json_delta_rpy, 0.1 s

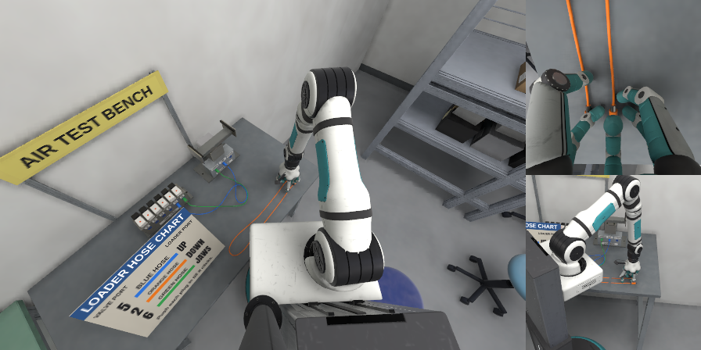R 493 36 856, 0 0 -100, 99 -10 0, 53, tips 0 -60 146, 21 -7 147, 13 19 147, 12 -17 93, -21 -7 146. Base. Camera 8 185 1797, 48 -2 -88, -4 -100 0

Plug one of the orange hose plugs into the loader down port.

{"arm": {"grip": 0.31, "middle": {"middle_x": -4.9, "middle_y": -6.9, "middle_z": -0.1}, "little": {"little_x": 6.2, "little_y": 2.1, "little_z": 0.0}}}
